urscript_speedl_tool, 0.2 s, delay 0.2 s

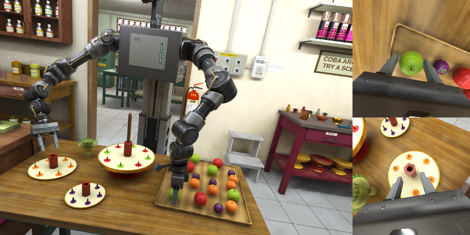R -538 488 869, 46 77 -45, -70 0 -71, 46. L 64 549 712, 0 100 1, 1 -1 100, 67. Base. Camera 578, 4 29 96, 99 -13 0

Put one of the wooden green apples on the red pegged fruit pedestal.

speedl(in_tool([0.000, 0.000, 0.000, 0.00, 0.00, 0.00]), a=5) # right
rq_move(148) # right
speedl(in_tool([0.000, 0.000, 0.000, 0.00, 0.00, 0.00]), a=5) # left
rq_move(100) # left
set_base([0.000, 0.000, 0.00])
